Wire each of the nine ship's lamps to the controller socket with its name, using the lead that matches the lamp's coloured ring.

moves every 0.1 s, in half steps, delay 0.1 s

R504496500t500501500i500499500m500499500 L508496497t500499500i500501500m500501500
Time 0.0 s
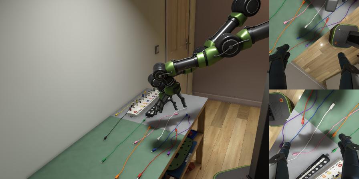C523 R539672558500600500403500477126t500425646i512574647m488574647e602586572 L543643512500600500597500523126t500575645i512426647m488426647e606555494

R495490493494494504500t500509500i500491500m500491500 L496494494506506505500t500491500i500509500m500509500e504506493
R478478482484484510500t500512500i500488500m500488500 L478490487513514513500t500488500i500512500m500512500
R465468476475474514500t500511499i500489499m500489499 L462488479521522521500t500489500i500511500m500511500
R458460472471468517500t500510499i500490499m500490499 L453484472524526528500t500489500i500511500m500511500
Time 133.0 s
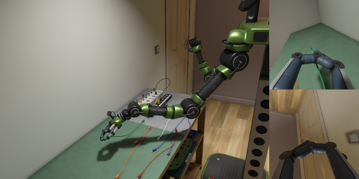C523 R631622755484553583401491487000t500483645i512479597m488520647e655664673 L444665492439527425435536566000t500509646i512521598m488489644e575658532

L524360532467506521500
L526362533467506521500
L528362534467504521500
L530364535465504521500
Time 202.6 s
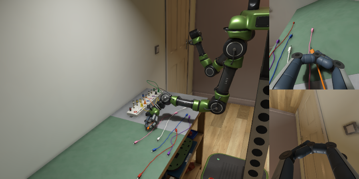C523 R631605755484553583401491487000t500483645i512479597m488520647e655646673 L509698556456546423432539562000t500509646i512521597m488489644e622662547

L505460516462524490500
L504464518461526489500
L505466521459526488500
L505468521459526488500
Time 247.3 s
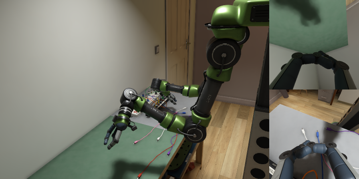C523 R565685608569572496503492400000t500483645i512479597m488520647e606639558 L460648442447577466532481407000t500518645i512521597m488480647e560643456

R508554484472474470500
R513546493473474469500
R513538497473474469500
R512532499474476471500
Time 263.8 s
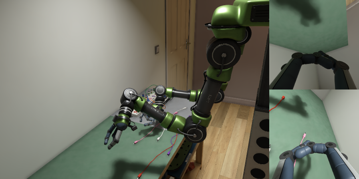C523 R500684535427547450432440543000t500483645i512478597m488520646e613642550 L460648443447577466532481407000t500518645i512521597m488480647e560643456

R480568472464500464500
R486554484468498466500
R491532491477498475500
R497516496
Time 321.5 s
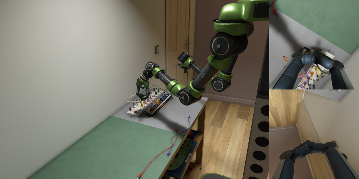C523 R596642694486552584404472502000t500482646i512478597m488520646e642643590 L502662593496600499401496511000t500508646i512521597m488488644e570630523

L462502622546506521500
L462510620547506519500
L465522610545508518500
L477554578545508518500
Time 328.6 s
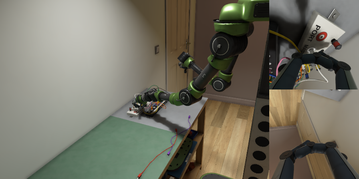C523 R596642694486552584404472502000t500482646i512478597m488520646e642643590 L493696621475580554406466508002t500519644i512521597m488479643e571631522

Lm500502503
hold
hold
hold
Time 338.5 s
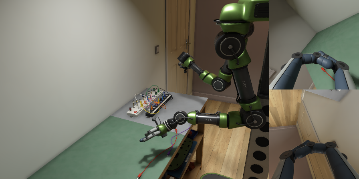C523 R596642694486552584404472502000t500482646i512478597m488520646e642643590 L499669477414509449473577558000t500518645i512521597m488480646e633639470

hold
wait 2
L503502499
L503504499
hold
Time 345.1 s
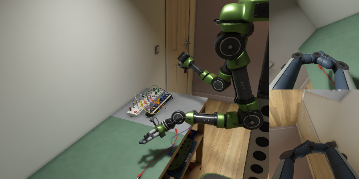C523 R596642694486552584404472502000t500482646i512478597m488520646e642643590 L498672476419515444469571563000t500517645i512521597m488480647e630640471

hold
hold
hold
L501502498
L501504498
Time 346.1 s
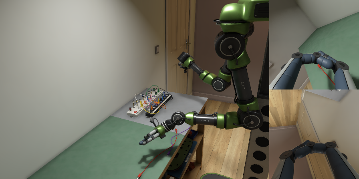C523 R596642694486552584404472502000t500482646i512478597m488520646e642643590 L498673476419515444469571563000t500517645i512521597m488480647e630640471

hold
hold
L501502498
L501504498
L501504498
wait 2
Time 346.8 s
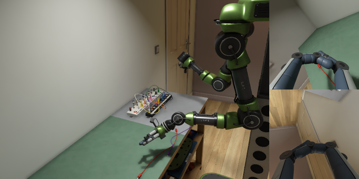C523 R596642694486552584404472502000t500482646i512478597m488520646e642643590 L498673476419515444469571563000t500517645i512521597m488480647e630640471

hold
Lt500484496m500516495
Lm500517494
Lt500488497m500516494
Lm500511496
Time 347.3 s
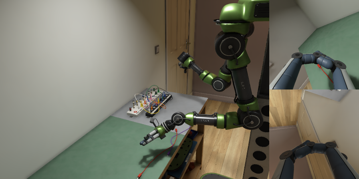C523 R596642694486552584404472502000t500482646i512478597m488520646e642643590 L498673476419515444469571563000t500504642i512521597m488494642e630640471

hold
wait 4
Lt500513503m500484505
hold
Lt500511502m500485504
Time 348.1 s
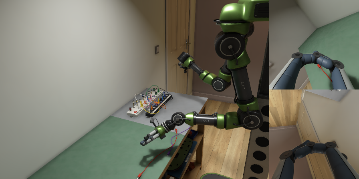C523 R596642694486552584404472502000t500482646i512478597m488520646e642643590 L498673476419515444469571563000t500510644i512521597m488491644e630640471

hold
hold
Lm500499500
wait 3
L504482500
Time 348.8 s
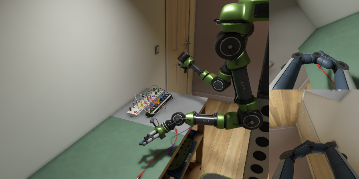C523 R596642694486552584404472502000t500482646i512478597m488520646e642643590 L498673476419515444469571563000t500517645i512521597m488480647e630640471

L506468496502498501500
L508466484506494501500
L506478483507494499500
hold
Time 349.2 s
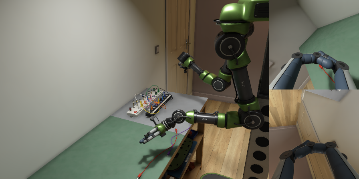C523 R596642694486552584404472502000t500482646i512478597m488520646e642643590 L499669475420516442468570564000t500517645i512521597m488480647e631639471

hold
hold
L501498498
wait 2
L501504516493506501500
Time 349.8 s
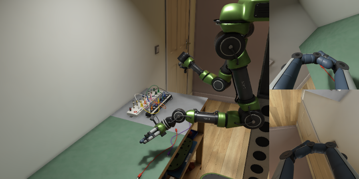C523 R596642694486552584404472502000t500482646i512478597m488520646e642643590 L499669474420517442468570564000t500517645i512521597m488480647e632639471

L499506533487512500500
L499506533487512500500
hold
hold
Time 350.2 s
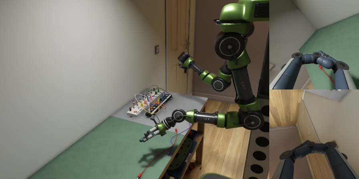C523 R596642694486552584404472502000t500482646i512478597m488520646e642643590 L498670479417513446471573562000t500517645i512521597m488480647e631640469

hold
hold
L496508485511492501500
L491518469520482501500
L488524456529476501500
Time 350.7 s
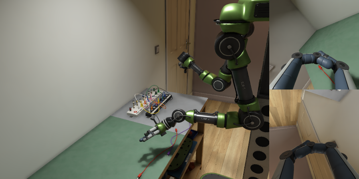C523 R596642694486552584404472502000t500482646i512478597m488520646e642643590 L498670478418514444470572563000t500517645i512521597m488480647e630640470

L489522459527476500500
L495516470518484500500
L496508485509492500500
hold
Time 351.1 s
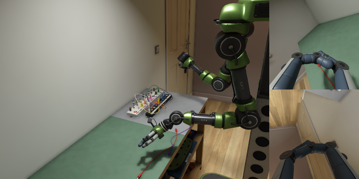C523 R596642694486552584404472502000t500482646i512478597m488520646e642643590 L496674472425522438462563568000t500517645i512521597m488480647e628641473

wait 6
L503500499
hold
hold
hold
L503498504497502501500
L502496505496504500500
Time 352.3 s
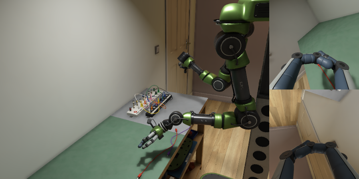C523 R596642694486552584404472502000t500482646i512478597m488520646e642643590 L496674472425522437462563568000t500517645i512521597m488480647e628641473

hold
hold
hold
hold
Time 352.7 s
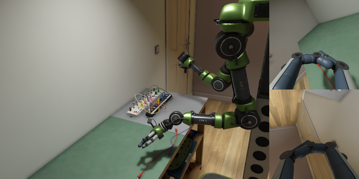C523 R596642694486552584404472502000t500482646i512478597m488520646e642643590 L496674473424521438463564567000t500517645i512521597m488480647e628641473

L503502499
L503504499
hold
L501502498
hold
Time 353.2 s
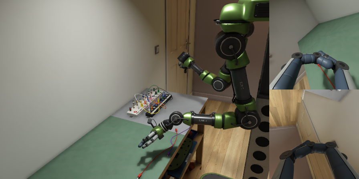C523 R596642694486552584404472502000t500482646i512478597m488520646e642643590 L497675473424521438463564567000t500517645i512521597m488480647e628641473

hold
L501502498
L501506498
hold
hold
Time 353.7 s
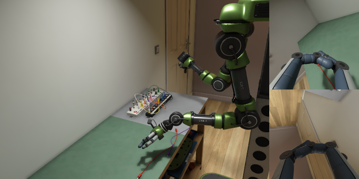C523 R596642694486552584404472502000t500482646i512478597m488520646e642643590 L496675473424521438463564567000t500517645i512521597m488480647e628641473

hold
hold
L503502499
L503504499
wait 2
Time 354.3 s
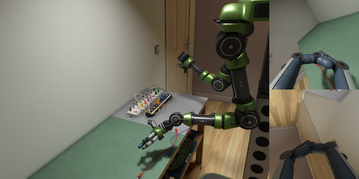C523 R596642694486552584404472502000t500482646i512478597m488520646e642643590 L497676473424521438463564567000t500517645i512521597m488480647e628641473

hold
Lt500490499m500509500
Lt500484496m500517494
Lm500518493
Lm500515493
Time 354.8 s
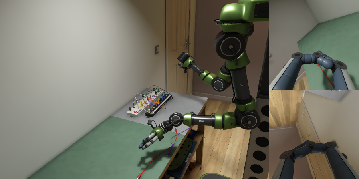C523 R596642694486552584404472502000t500482646i512478597m488520646e642643590 L497676473424521438463564567000t500506643i512521597m488492644e628641473

Lt500497499
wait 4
Lt500513503m500484505
hold
Lt500511502m500485504
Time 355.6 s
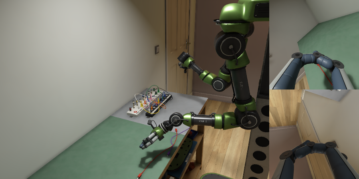C523 R596642694486552584404472502000t500482646i512478597m488520646e642643590 L497676473424521438463564567000t500513645i512521597m488487645e628641473

hold
hold
hold
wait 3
B500497500
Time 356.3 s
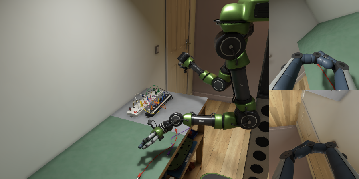C523 R596642694486552584404472502000t500482646i512478597m488520646e642643590 L497676473424521438463564567000t500517645i512521597m488480646e628641473

B500489500
B500478500
L504496504 B500466500
B500455500
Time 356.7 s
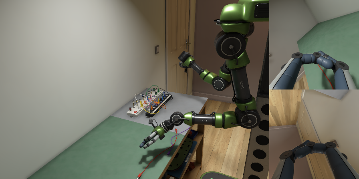C523 R600641700486552584404472502000t500482646i512478597m488520646e646643598 L500677479424522438463564568000t500517645i512521597m488480646e632641480

B500447500
B500441501
B500438501
B500437500
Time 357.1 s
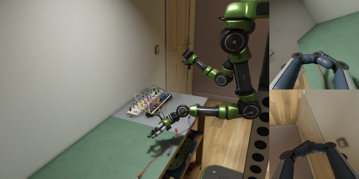C523 R613642722486552584404472502000t500482646i512478597m488520646e659643619 L514676501424521438463564567000t500517645i512521597m488480646e645641501

B500438500
B500441500
B500447500
B500455500
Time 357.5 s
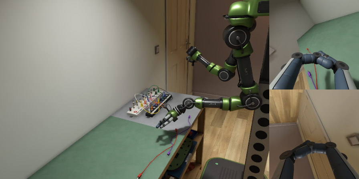C523 R628642747486552584404471502000t500482646i512478597m488520646e672643641 L528676526424521438463564567000t500517645i512521597m488480646e658641523

B500465501
B500476500
B500488500
hold
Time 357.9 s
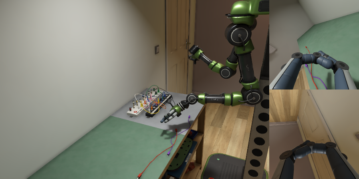C523 R632642754486552584404471502000t500482646i512478597m488520646e678643650 L533676533424521438463564567000t500517645i512521597m488480646e664641533

hold
hold
hold
hold
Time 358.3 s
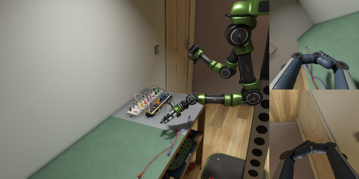C523 R631642753486552584404472501000t500482646i512478597m488520646e678643650 L532676532424521438463564567000t500517645i512521597m488480646e664641532

L502498496
hold
L499500493
hold
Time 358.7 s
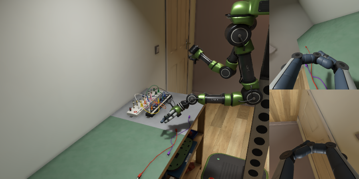C523 R632642754486552584404472502000t500482646i512478597m488520646e678643650 L533676532424521438463564567000t500517645i512521597m488480646e664641533

hold
hold
hold
L516498530496504500500
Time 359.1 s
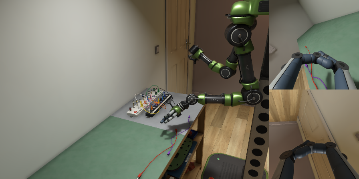C523 R632642754486552584404472502000t500482646i512478597m488520646e678643650 L532676532424521438463564567000t500517645i512521597m488480646e664641533

L530498557491508500500
L529498555
L518498531495504502500
hold
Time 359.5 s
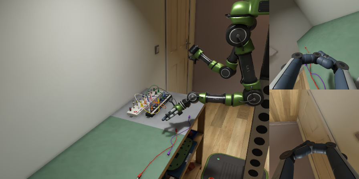C523 R632642753486552584404472502000t500482646i512478597m488520646e678643650 L536676539422519440465567566000t500517645i512521597m488480646e664640528

L504500502
hold
hold
L462508514506502496500
L420516530512504495500
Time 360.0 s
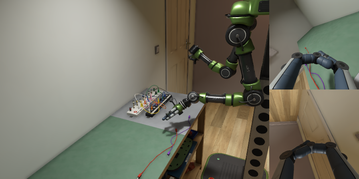C523 R632642754486552584404472502000t500482646i512478597m488520646e678643650 L536676540422518440465567566000t500517645i512521597m488480646e663641528

L384518536517504493500
L375518527519502494500
L386520486520496492500
L407524440519488489500
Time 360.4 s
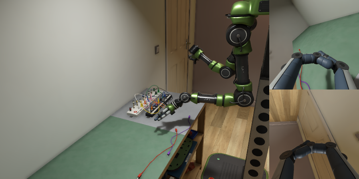C523 R632642754486552584404472502000t500482646i512478597m488520646e678643650 L518679545422526443468562572000t500517645i512521597m488480646e647645537

L431526401519482489500
L447524382518480491500
L457522371519478494500
L463518368518478496500
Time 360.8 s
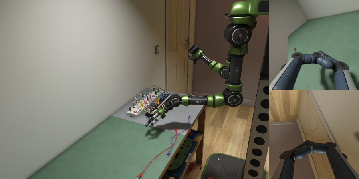C523 R632642753486552584404472502000t500482646i512478597m488520646e678643650 L506684530430536439465556575000t500517645i512521597m488480646e636646540

L470516364517478497500
L477512363516478499500
L482508361517480502500
L489504360516480504500
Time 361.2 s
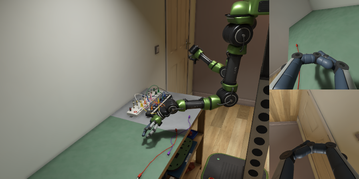C523 R632642753486552584404472501000t500482646i512478597m488520646e678643650 L501687505439544435455549575000t500517645i512521597m488480646e628645539

L495500359515480505500
L501498360515480505500
L505496360514480507500
L509498366512482508500
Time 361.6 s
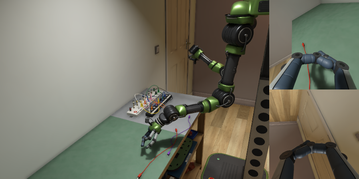C523 R632642753486552584404472501000t500482646i512478597m488520646e678643650 L500688484444548433447541574000t500517645i512521597m488480646e622644535

L506512394510486507500
L503528423506490505500
L497540447
L496542460501496503500
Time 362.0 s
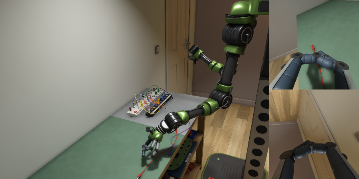C523 R632642753486552584404472501000t500482646i512478597m488520646e678643650 L501690467447550431440535572000t500517645i512521597m488480646e617643530

L497530474
hold
hold
L503500499
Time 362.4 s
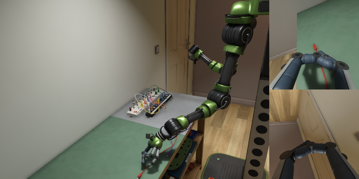C523 R632642753486552584404472502000t500482646i512478597m488520646e678643650 L500695463448550431439535571000t500517645i512521597m488480646e614642529

L503498499
hold
L491504487
L470512465500498500500
L459522453
